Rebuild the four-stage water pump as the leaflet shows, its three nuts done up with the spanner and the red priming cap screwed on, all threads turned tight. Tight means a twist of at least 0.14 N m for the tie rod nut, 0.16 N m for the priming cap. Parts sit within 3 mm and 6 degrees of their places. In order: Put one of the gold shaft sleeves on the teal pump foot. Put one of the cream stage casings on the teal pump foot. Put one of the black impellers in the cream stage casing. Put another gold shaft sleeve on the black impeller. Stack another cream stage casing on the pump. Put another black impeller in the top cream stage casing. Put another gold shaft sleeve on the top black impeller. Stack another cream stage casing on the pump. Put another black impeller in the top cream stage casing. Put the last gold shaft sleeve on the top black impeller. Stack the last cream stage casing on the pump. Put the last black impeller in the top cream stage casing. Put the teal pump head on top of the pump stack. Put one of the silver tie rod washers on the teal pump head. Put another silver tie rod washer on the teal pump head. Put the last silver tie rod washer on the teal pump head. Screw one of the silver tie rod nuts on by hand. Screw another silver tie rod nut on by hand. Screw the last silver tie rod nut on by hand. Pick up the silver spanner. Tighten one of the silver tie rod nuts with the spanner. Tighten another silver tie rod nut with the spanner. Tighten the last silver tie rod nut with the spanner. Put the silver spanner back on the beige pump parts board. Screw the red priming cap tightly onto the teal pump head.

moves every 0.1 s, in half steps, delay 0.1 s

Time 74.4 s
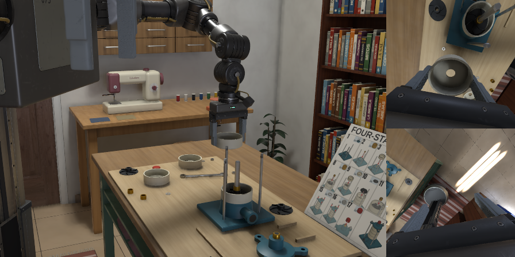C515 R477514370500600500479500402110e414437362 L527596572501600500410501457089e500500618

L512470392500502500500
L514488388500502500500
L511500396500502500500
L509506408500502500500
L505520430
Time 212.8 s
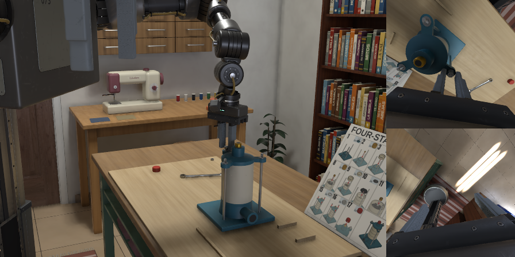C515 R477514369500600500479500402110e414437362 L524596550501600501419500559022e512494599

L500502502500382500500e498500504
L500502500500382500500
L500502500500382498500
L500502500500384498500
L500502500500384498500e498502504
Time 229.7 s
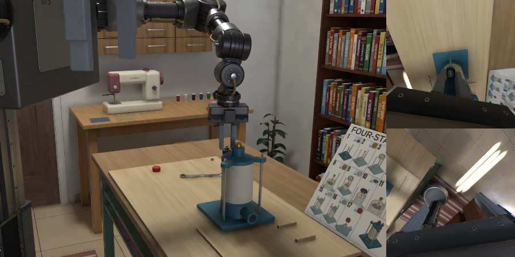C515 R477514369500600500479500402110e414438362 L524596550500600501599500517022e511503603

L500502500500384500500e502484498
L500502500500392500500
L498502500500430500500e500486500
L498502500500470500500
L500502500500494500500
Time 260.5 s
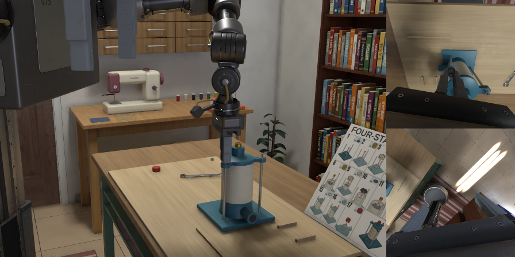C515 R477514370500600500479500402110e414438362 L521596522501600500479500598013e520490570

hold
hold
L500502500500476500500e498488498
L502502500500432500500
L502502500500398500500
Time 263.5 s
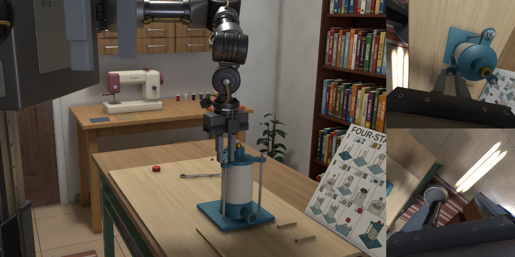C515 R477514370500600500479500402110e414438362 L521596522501600500582499557022e520502576

hold
hold
hold
L500502502500500500489
hold
hold
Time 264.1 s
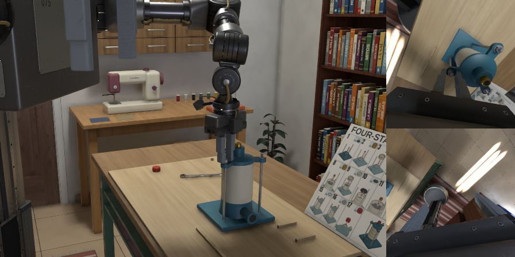C515 R477514369500600500479500402110e414438362 L521596522501600501574499567022e520503576

hold
L500502500
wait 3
L500502500500524500500e500484498
L500502500500566500500
L500502500500602500500
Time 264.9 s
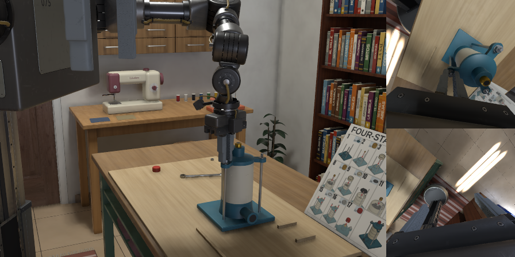C515 R477514370500600500479500402110e414438363 L521596522501600501581499559013e520501576

L500502500502614500500e500480492
L500502500502616500500
L500502500502618500500e500476490
L500502500502618502500
L500502500502616500500
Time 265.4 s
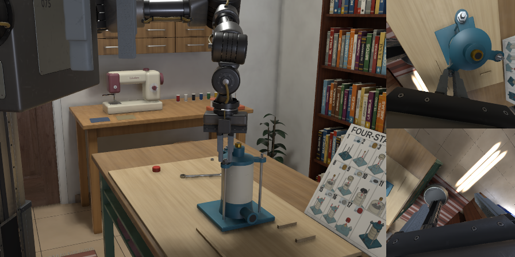C515 R477514370500600500479500402110e414438363 L521596522502600500597499475013e520499575

L500502500502616500500e500476492
L500502500502616500500
L500502500502616500500
L500502500502616500500e500476492
L500502500502616500500
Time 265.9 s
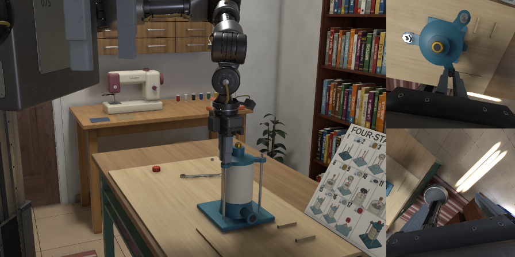C515 R477514369500600500479500402110e414438362 L521596522502600501521500402013e520494572

L500502500502616502500
L500502500502618502500
L500502500502618500500
L500502500500616500500e498490504
L500502500500618500500
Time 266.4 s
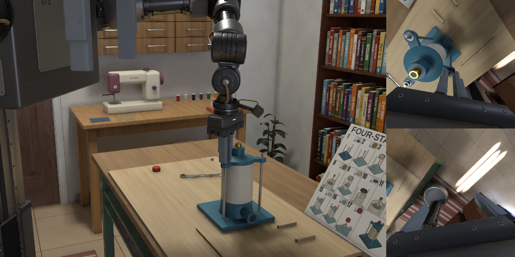C515 R477514369500600500479500402110e414438362 L521596522502600501429502430013e520492571

L500502500502616500500
L500502500502616500500e498490496
L500502500502616502500e498500502
L500502500502618502500
L500502500502616500500
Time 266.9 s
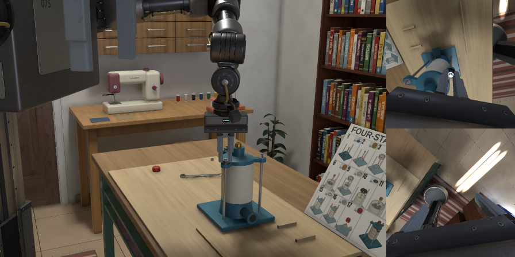C515 R477514369500600500479501402110e414439363 L521596522501600501403501523013e520492571

L500502500502616500500e500492500
L500502500502616500500
L500502500502616502500
L500502500500592502500
L500502500500550500500
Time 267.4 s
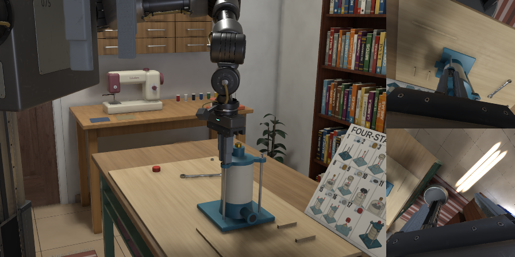C515 R477514370500600500479500402110e414438363 L521596522501600501467500594013e520490570

hold
hold
hold
L500502500500500500509
hold
hold
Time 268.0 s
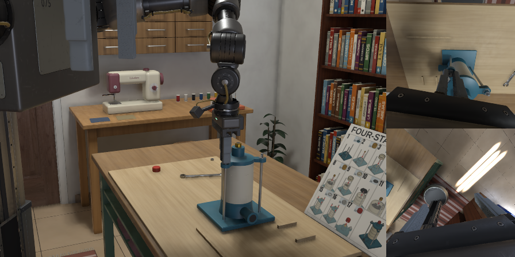C515 R477514369500600500479500402110e414438363 L521596522502600500479500598019e520490570

hold
L500502500500476500500
L500502500500432500500
L500502500498398500500
L500504500498384500500
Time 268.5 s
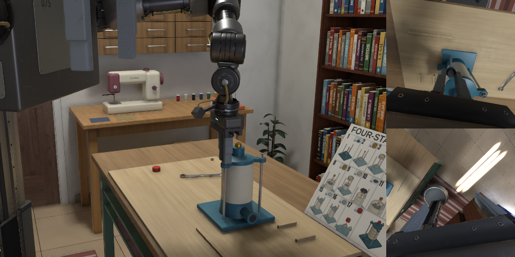C515 R477514369500600500479500402110e414438363 L521596522502600501461500592022e520491570

L500504502498382500500
L500502502498384500500
L500502500498384500500
L500502500500386498500e500504502
L500502500500384498500
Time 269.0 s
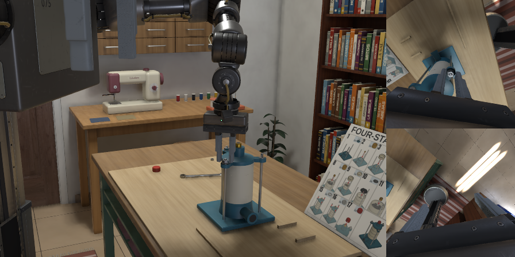C515 R477514370500600500479500402110e414438363 L521596522501600500401501517022e520496574

L500502500498382500500
L500504500498384500500
L500502502498386500500
L498502500498384498500e498504504
L500502500500384498500
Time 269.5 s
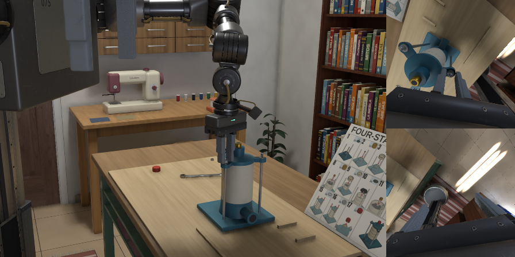C515 R477514369500600500479500402110e414438362 L521596522501600500441501419022e520501576

L500502498500384500500
L500502498498384500500
L500502500498382500500e500500506
Re496494504 L500502502498384500500e500482498
L500502502498384500500
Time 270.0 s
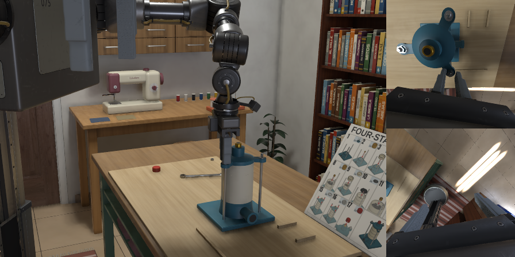C515 R477514369500600500479500402110e414438362 L521596522501600500527500404022e520503576

Re498496504 L500502500498384498500e500494500
L498504500500382500500
L500502500500384500500e502488498
Re500496504 L500502500498386500500e500484496
L502500500498384498500
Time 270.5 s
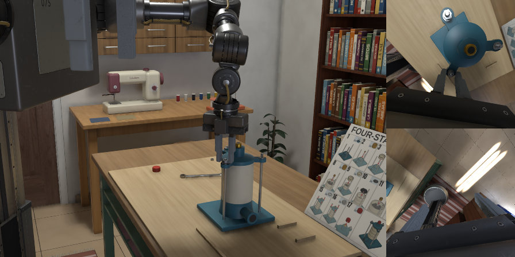C515 R477514369500600500479500402110e414438362 L521596522501600501598499482022e520502576

L498502500498384500500
Re498494504 L498502500498384500500e500496502
L500502500498408500500e500476496
L502502500500450500500
hold
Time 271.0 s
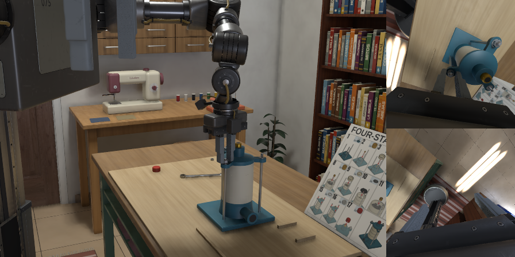C515 R477514370500600500479500402110e414438363 L521596522502600500576499565022e520501575

L500502500
hold
L500502502500502500489
hold
L500502500
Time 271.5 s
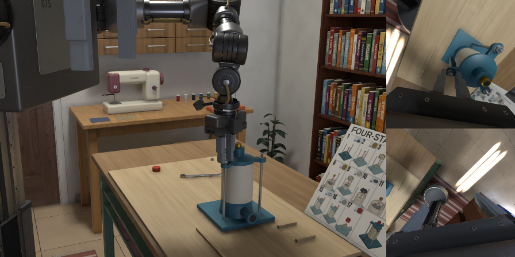C515 R477514370500600500479500402110e414438363 L521596522501600501574499567014e520501575

hold
hold
hold
L500502500500506500500
L500502500500544500500
L500502500500586500500
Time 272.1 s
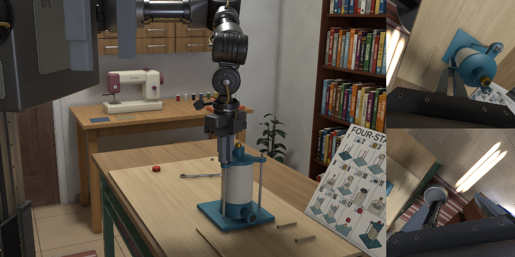C515 R477514370500600500479500402110e414438363 L521596522501600501577499564013e520501575

L500502500502612500500e500478492
L500502500502616500500
L500502500502618500500e500476490
L500502500502616502500
L500502500502616500500
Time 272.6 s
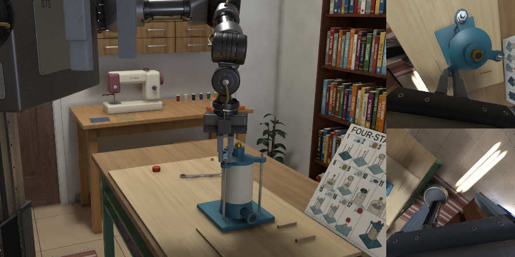C515 R477514370500600500479500402110e414438363 L521596522501600501594499465013e520497574

L500502500502618500500e500474496
L500502500502616500500
L500502500502616502500
L500502500502616502500e498476490
L500502500502618500500
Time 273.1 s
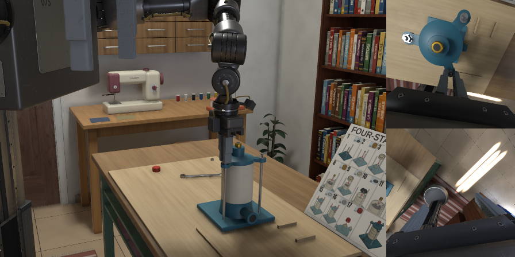C515 R477514369500600500479500402110e414438362 L521596522501600501530500405013e520494572

L500502500500616500500
L500502500500616500500e500494506
L500502500502618500500
L500502500502616500500
L500502500502614500500
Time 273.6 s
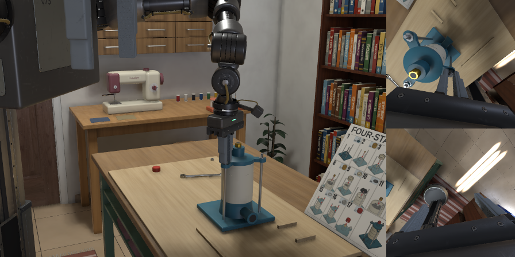C515 R477514370500600500479500402110e414437362 L521596522502600500428501430013e521492571

L500502500502618500500e498500504
L500502500502618500500
L500502500502618502500
L500502500502618502500e500492502
L500502500502616500500
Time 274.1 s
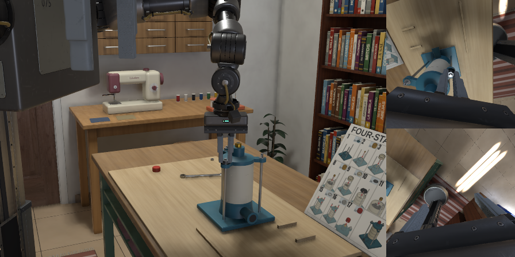C515 R477514370500600500479500402110e414438363 L521596522501600501401501515013e520492571

L500502500502616500500
L500502500502616500500
L500502500502616502500
L500502500502610502500
L500502500500572502500
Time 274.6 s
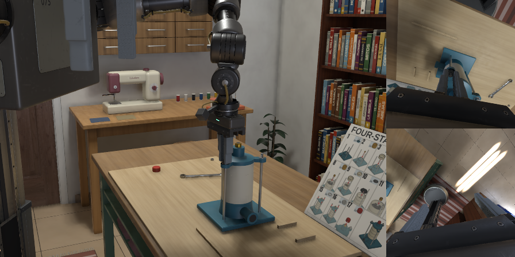C515 R477514370500600500479500402110e414438362 L521596522501600501459500591013e520490570

L500502500500530500500
hold
hold
L500502500500500500509
hold
hold
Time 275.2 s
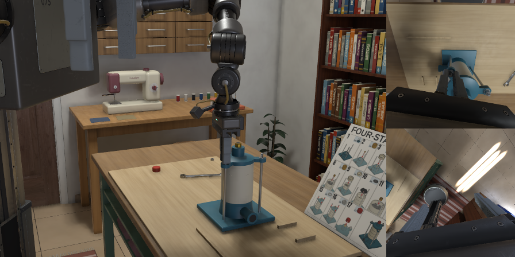C515 R477514369500600500479500402110e414438362 L521596522501600501480500598013e520489569

hold
L500502500500492500500
L500502500500456500500
L500502502498414500500
L500504502498388500500
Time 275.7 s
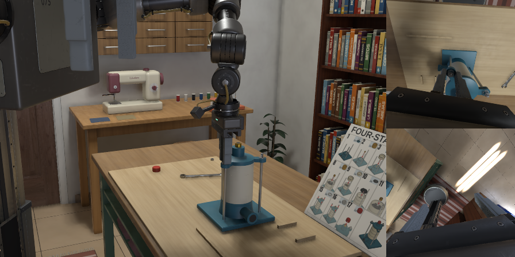C515 R477514369500600500479500402110e414438362 L521596522501600501470500595022e520490569

L500504500498384500500
L500502500498384500500e498506504
L500502500500384498500
L498502500500384498500
L500500500498382500500
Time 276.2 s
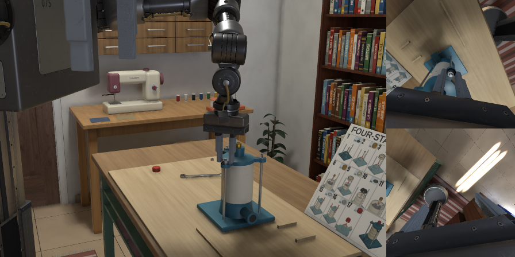C515 R477514370500600500479500402110e414438363 L521596522501600501404501528022e520494572

L500502500498384500500
L500504500498384500500e500504508
L500504500498386498500
L500502500498384498500
L500502500500384500500
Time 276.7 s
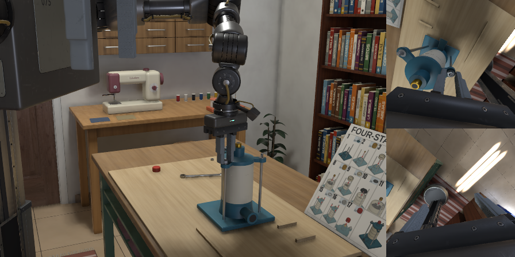C515 R477514370501600500479500402110e414437362 L521596522501600500425501434022e520497574

L500502500500382500500
Re498496506 L500502500498384500500e500504506
L500502500498384498500
L500502500498384500500
L498502500498384500500
